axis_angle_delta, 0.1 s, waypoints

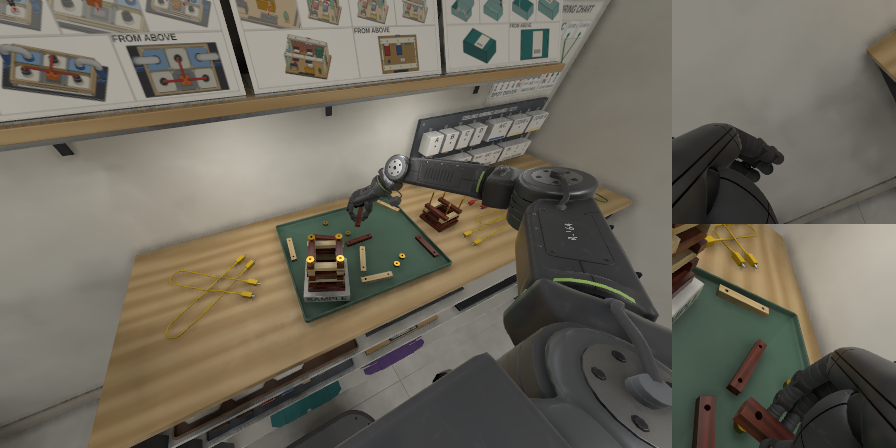R 569 -320 89, 0 0 -100, 60 80 0, 11, tips 13 28 104, 20 51 105, 5 51 105, -9 35 47, -18 35 43. L 401 520 203, 0 0 -100, -97 -26 0, 81, tips 13 10 103, 18 -89 104, 3 -90 105, -11 -90 102, -24 -88 86. Base. Head -25 44. Camera 127 -34 564, 65 -30 -69, -42 -91 0

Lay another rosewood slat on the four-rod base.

right position: -0.5 -8.5 2.4; rotation: 0.00 0.00 -1.00 14.0; gripper: 0.0; thumb: 0.3 1.9 -0.7; index: -0.2 -1.0 -0.3; middle: 0.0 -0.8 -0.4; ring: 0.1 -0.1 0.1; little: 0.0 0.0 0.0
left position: 0.0 0.1 0.0; rotation: 0.13 0.51 -0.85 0.4; thumb: 0.0 0.0 0.0
base: 0.0 0.1 0.0
head: 0.5 -0.1
